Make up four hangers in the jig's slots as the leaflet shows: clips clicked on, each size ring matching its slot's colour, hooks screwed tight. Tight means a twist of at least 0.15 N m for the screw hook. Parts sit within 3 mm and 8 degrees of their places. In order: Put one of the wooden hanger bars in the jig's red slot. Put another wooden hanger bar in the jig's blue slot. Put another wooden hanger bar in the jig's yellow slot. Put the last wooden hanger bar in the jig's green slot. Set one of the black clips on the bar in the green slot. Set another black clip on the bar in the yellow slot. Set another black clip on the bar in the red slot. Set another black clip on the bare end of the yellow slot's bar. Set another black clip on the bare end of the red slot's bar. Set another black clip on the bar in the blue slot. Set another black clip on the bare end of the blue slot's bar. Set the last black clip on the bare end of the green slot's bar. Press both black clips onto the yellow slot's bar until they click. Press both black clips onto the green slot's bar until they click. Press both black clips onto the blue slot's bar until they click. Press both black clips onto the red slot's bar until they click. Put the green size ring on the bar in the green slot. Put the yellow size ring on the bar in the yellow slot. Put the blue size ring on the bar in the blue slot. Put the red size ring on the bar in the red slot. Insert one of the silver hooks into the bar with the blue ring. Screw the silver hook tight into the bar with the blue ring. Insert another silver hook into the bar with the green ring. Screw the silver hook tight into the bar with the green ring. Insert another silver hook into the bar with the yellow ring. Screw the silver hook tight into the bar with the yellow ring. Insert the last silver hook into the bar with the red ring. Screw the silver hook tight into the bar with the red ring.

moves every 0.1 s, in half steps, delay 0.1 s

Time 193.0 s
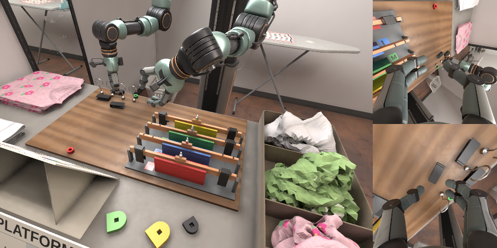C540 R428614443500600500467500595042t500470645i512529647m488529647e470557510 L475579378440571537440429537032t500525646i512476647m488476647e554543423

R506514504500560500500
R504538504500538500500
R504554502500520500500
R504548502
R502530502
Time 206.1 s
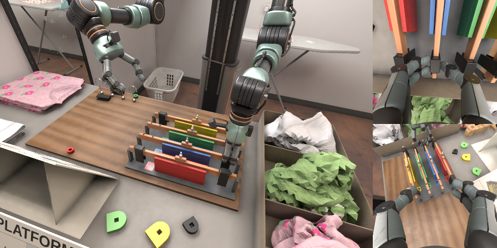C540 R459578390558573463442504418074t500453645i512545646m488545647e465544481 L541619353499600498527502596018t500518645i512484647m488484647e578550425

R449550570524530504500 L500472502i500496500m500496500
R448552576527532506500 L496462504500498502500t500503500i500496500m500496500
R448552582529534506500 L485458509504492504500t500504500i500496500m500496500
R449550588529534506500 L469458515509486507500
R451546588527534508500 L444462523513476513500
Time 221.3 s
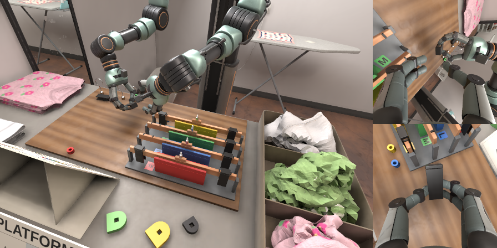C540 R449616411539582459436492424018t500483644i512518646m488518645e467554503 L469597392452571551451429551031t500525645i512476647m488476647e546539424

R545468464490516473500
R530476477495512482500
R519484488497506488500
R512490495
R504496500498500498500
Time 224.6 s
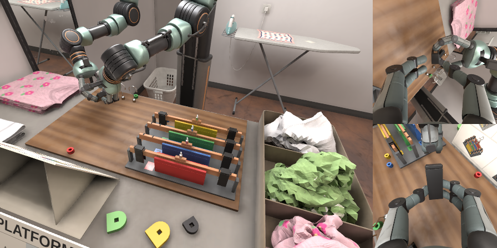C540 R420610415549571449427501432018t500483644i512518646m488518646e433555513 L431597404452571551451429551031t500525645i512476647m488476647e508539435

hold
L495504510504496498500
L487512519505490494500
L484520521
L484522521502498498500t500496501i500505500m500505500
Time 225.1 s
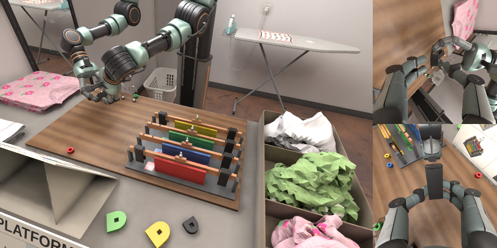C540 R420610415549571449427501432018t500483644i512518646m488518646e433555513 L429599406451571551447430547031t500525645i512476647m488476647e507539436

L487518517i500506500m500506500
L493512513t500495500i500506500
L497504508t500494500i500506500m500506500
L500500504t500494500i500506500m500506500
Lt500494500i500503500m500506500
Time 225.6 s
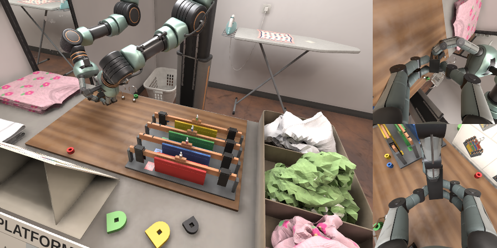C540 R420610415549571449427501432018t500483644i512518646m488518646e433555513 L426603409452571552447429547017t500517646i512484647m488483647e505538437

Lt500498499i500502499m500502499
Lt500490496i500509497m500508497
Lt500481491i500516494m500515494
Rt500515494i500487495m500487495 Lt500475487i500520491m500520491
Rt500505499i500495499m500495499
Rt500499500i500501500m500501500 Li500520491m500520491
Rt500498500i500502500m500502500
Rt500497500i500503500m500503500
Rt500496500i500504500m500504500
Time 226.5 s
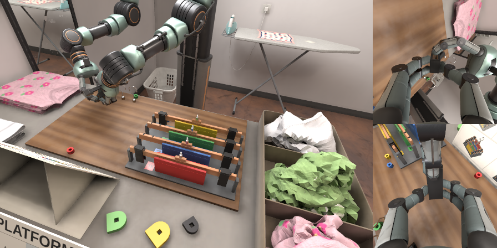C540 R420610415549571449427501432022t500481644i512520646m488520646e433555513 L426603409452571552447430547013t500515645i512485647m488485647e505538437

Rt500493500i500506500m500506500
hold
Rt500496500m500502500
Rt500498501
R500496502m500500501
R498492504
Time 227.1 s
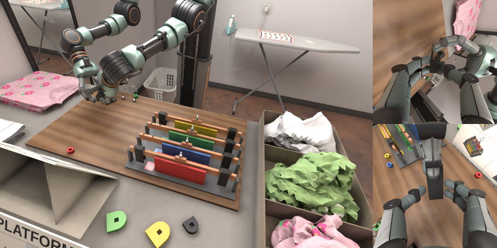C540 R420610415549571449427501432036t500473645i512526646m488526646e433555513 L426603409452571552447429547013t500515645i512485647m488485647e505538437

R495488508 L504498502498500500500
R489482515 L511498493490506501500
R486476519 L521498482482516503500
R487472517 L538496469470528504500
R493472513 L553494456458538503500
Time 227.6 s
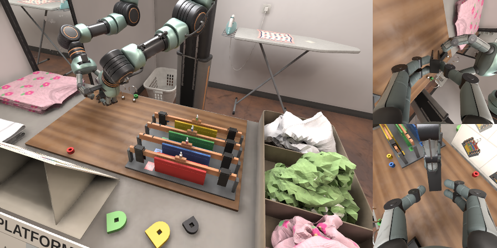C540 R418606418548571448427501432036t500473646i512526646m488526647e431555515 L428603407454574549450432554013t500515645i512485647m488485647e506538437

R502474502 L569492440448548500500
R509476493 L583486431444556497500
R515480487 L591480430447558492500
R517484485 L593472432451556486500
R515488487 L591468438454552482500
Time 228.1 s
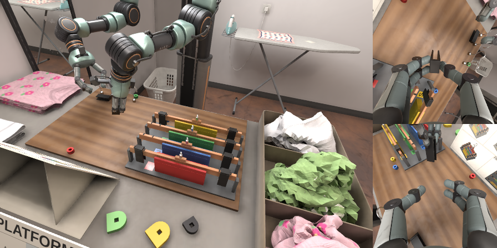C540 R418600418549571449427501432036t500473646i512526646m488526647e432555516 L448601390472592527485468593013t500515645i512485647m488485647e511543439

R509490493 L586468447460548481500
R506494498 L579478458468542480500
L566492467474532482500
L546516478483520485500
L527530488491512491500
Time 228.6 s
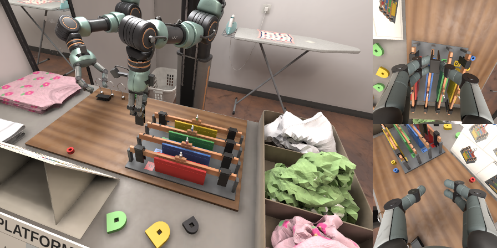C540 R420598415549571449427501432036t500473646i512526646m488526647e434555514 L470596376495600501523500597013t500515645i512485647m488485647e517547441

L514534497496506494500
L504524500498502498500
L500512504
hold
hold
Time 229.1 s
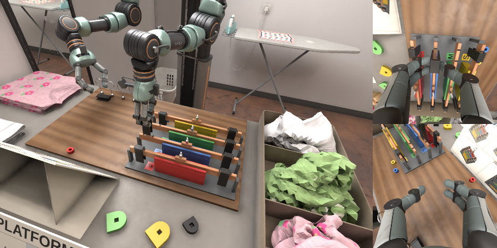C540 R420599415549571449427501432036t500473646i512526646m488526647e434555513 L474603374499600497529503596013t500515645i512485647m488485647e519548442

hold
L502498502
hold
L502502500
L504506498500498500500
L504504500
L502502502
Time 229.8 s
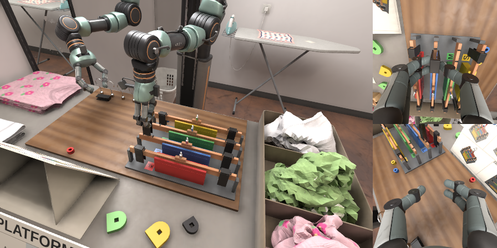C540 R420599415549571449427501432036t500473646i512526646m488526647e434555514 L474604374499600497528503596013t500515645i512485647m488485647e519548442

L500508502
L500512502
L500518502
L502524502
L502532502
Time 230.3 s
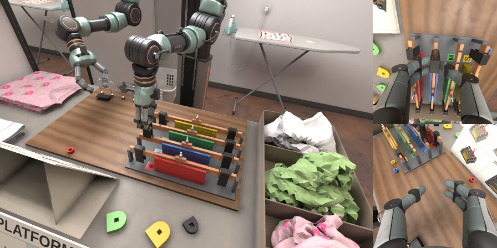C540 R420599415549571449427501432036t500473646i512526646m488526647e434555514 L474607374499600497528503596013t500515645i512485647m488485647e519548442

L502538502
L502540502
L500534502
L500522502
L500512502
